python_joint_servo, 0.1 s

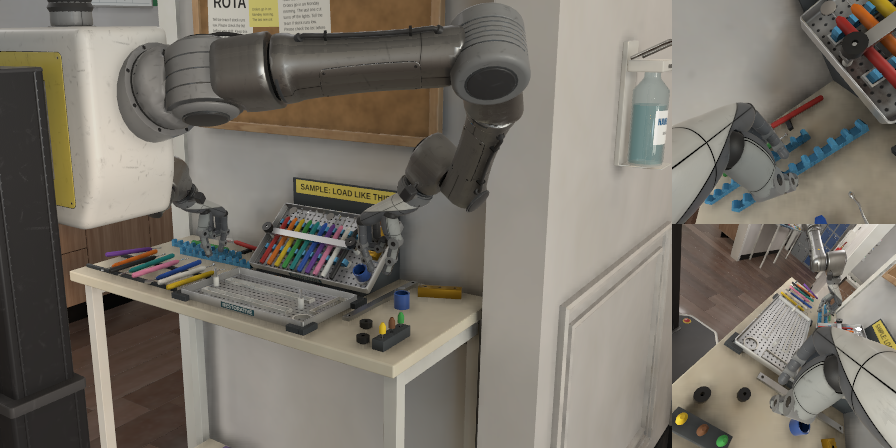R joints 74 80 -110 106 -39 34 88, 472 -271 118, -1 0 -100, -1 100 0, 8, tips 16 33 134, 17 67 136, 7 47 81, -11 44 71. L joints 29 59 -61 116 13 -63 78, 587 283 30, 5 0 -100, -100 -5 -5, 12, tips 15 -31 134, 17 -70 135, 7 -47 80, -11 -43 71. Torso joints 823. Camera -645 -1021 545, 77 59 -25, 60 -80 -1
right.servo_j([1.288, 1.396, -1.921, 1.858, -0.685, 0.594, 1.529])
right.gripper.move(0.008)
right.move_thumb(0.016, 0.033, 0.134)
right.move_index(0.017, 0.067, 0.136)
right.move_middle(0.007, 0.047, 0.081)
right.move_ring(-0.011, 0.044, 0.071)
left.servo_j([0.499, 1.034, -1.072, 2.018, 0.218, -1.091, 1.367])
left.gripper.move(0.012)
left.move_thumb(0.015, -0.031, 0.134)
left.move_index(0.017, -0.070, 0.135)
left.move_middle(0.007, -0.047, 0.080)
left.move_ring(-0.011, -0.043, 0.071)
torso.move(0.823)

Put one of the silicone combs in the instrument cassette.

right.servo_j([1.291, 1.398, -1.921, 1.860, -0.685, 0.596, 1.531])
right.move_thumb(0.015, 0.034, 0.134)
right.move_index(0.017, 0.068, 0.136)
right.move_middle(0.006, 0.047, 0.080)
left.servo_j([0.500, 1.027, -1.091, 1.999, 0.200, -1.075, 1.383])
left.move_index(0.016, -0.071, 0.135)
left.move_ring(-0.011, -0.043, 0.072)
torso.move(0.821)
